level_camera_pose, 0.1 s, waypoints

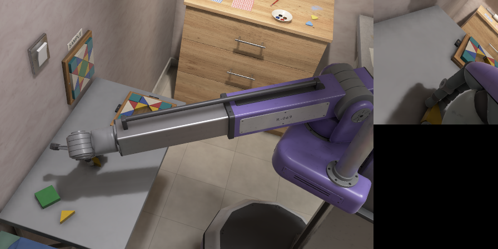R -179 1052 795, 0 100 0, 19 0 98, 21, tips 15 29 122, 24 63 122, 6 67 123, -8 29 70, -16 30 60. Base. Camera 1071, 9 73 68, 99 -12 0
R455763449500600500519500598021t500500500i500500500m500500500r500500500l500500500 B500500500

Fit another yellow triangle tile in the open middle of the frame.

R456758449500600500519500598007t500512496i499496499m500491497r500499496l501501498
